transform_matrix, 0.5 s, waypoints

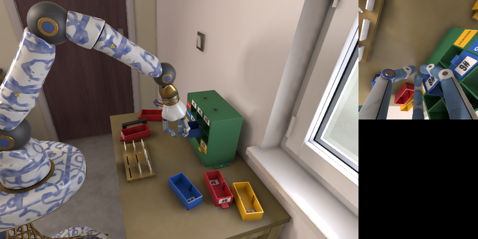R 587 8 115, 25 2 -97, 97 0 25, 12, tips 0 -15 146, 12 5 146, -13 7 146. Base. Camera 347 -651 619, 28 80 -53, 95 -31 4
matrix: -0.005 0.968 0.251 0.587 1.000 0.001 0.015 0.008 0.015 0.251 -0.968 0.115; gripper: 0.012; thumb: 0.000 -0.015 0.146; index: 0.012 0.005 0.146; middle: -0.013 0.007 0.146
base: 0.000 0.000 0.000

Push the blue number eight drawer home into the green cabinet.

matrix: -0.008 0.946 0.325 0.638 1.000 0.002 0.017 0.009 0.016 0.326 -0.945 0.114; gripper: 0.015; thumb: 0.000 -0.014 0.146; index: 0.013 0.009 0.147; middle: -0.013 0.008 0.147
